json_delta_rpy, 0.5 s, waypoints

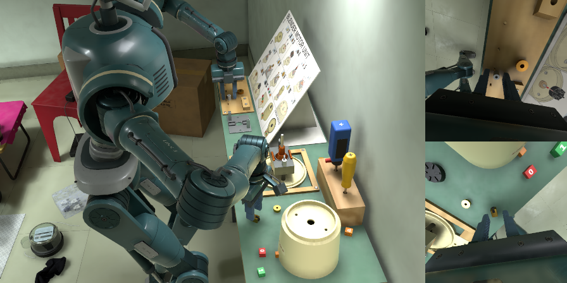R 329 -243 844, 0 0 -100, -61 -79 0, 30. L 327 330 825, 0 1 -100, 100 -2 0, 29. Base. Camera 217 -1039 1734, 2 78 -63, 99 -8 -7

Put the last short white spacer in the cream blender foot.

{"right": {"position": {"x": 0.0, "y": -0.1, "z": 0.2}}, "left": {"position": {"x": -0.1, "y": 0.0, "z": -0.6}, "rotation": {"roll": 0.0, "pitch": -0.1, "yaw": 0.0}, "grip": 0.00}, "base": {"forward": 0.0, "left": -0.1, "turn_left": 0.0}}
